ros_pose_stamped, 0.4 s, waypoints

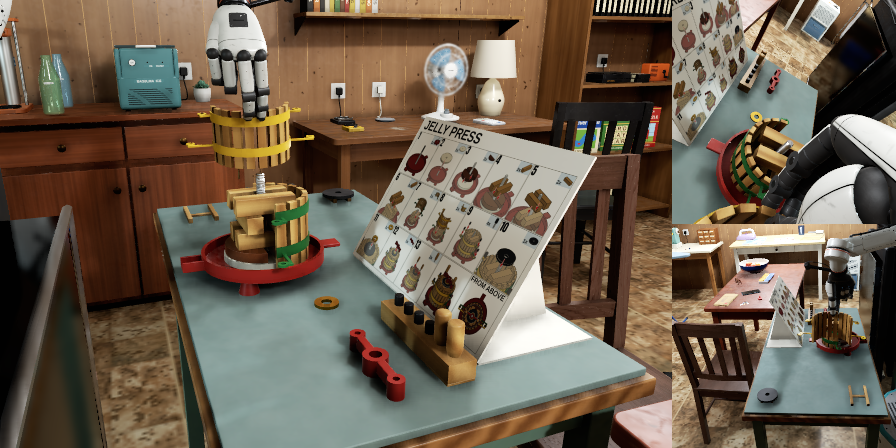R 593 101 286, 5 12 -99, -28 -95 -13, 1, tips 22 54 176, 35 76 178, 10 77 177, -15 61 79, -31 59 72. Base. Camera 225 -959 414, 44 84 -31, 89 -46 0
pose: {position: {x: 0.5930, y: 0.1012, z: 0.2856}, orientation: {x: -0.988, y: 0.142, z: -0.017, w: 0.064}}
gripper: {position: 0.0010}
thumb: {thumb_x: 0.0219, thumb_y: 0.0539, thumb_z: 0.1763}
index: {index_x: 0.0350, index_y: 0.0755, index_z: 0.1779}
middle: {middle_x: 0.0098, middle_y: 0.0769, middle_z: 0.1773}
ring: {ring_x: -0.0147, ring_y: 0.0608, ring_z: 0.0794}
little: {little_x: -0.0312, little_y: 0.0595, little_z: 0.0723}
base: {forward: 0.0000, left: 0.0000, turn_left: 0.000}

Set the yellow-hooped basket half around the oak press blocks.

pose: {position: {x: 0.5080, y: 0.0519, z: 0.3360}, orientation: {x: -0.928, y: 0.349, z: -0.046, w: 0.118}}
gripper: {position: 0.0005}
thumb: {thumb_x: 0.0267, thumb_y: 0.0900, thumb_z: 0.1602}
index: {index_x: 0.0297, index_y: 0.0576, index_z: 0.1701}
middle: {middle_x: 0.0077, middle_y: 0.0608, middle_z: 0.1684}
ring: {ring_x: -0.0151, ring_y: 0.0614, ring_z: 0.0789}
little: {little_x: -0.0302, little_y: 0.0588, little_z: 0.0721}
base: {forward: 0.0001, left: 0.0001, turn_left: 0.000}
